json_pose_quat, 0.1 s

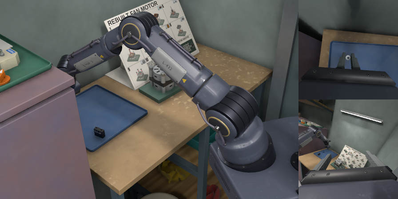R 349 -119 489, 55 83 -7, 78 -48 39, 110. L 521 658 44, 37 23 -90, 52 -85 0, 16. Base. Camera -668 588 857, 80 -18 -58, -25 -97 -5
{"right": {"position": [0.349, -0.119, 0.489], "rotation": [0.196, -0.561, -0.471, -0.652], "gripper": 0.110}, "left": {"position": [0.521, 0.658, 0.044], "rotation": [0.059, -0.938, -0.265, -0.216], "gripper": 0.016}, "base": [0.000, 0.000, 0.000]}

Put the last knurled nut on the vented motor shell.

{"right": {"position": [0.349, -0.120, 0.489], "rotation": [0.197, -0.560, -0.470, -0.653]}, "left": {"position": [0.522, 0.610, 0.065], "rotation": [0.053, -0.945, -0.241, -0.217], "gripper": 0.009}}
